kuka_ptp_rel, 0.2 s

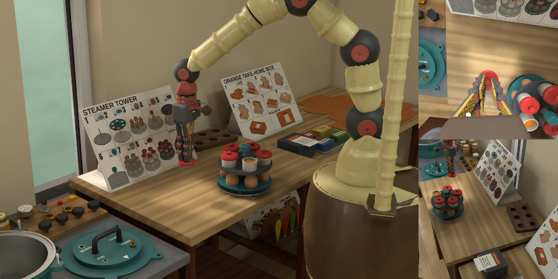R joints -2 10 30 90 0 49 22, 593 19 154, 1 0 -100, -34 -94 -1, 13. Torso joints 226. Base. Camera 76 1824 928, 22 -91 -36, -97 -24 0

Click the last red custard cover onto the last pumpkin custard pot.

PTP_REL {A1 1.48, A2 -6.33, A3 0.59, A4 5.92, A5 -0.01, A6 -0.16, A7 -1.48}
GRIP(6.6)
